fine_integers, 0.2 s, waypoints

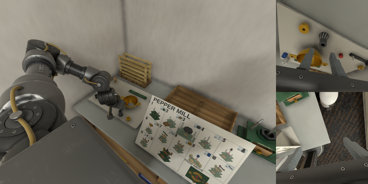R 515 -366 1165, 0 0 -100, 0 -100 0, 110. L 401 473 911, 40 17 -90, -40 92 0, 42. Base. Head 42 44. Camera 111 56 1521, 53 48 -70, 67 -74 0
51533,-36604,116542,31412,-2,-11,11000,40102,47256,91088,-5450,26461,1300,4173,0,0,0,7332,7684

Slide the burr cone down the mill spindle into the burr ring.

51570,-36607,116512,31417,-5,-10,11000,39843,47008,90627,-5387,26471,1240,4074,-2,0,10,7327,7684
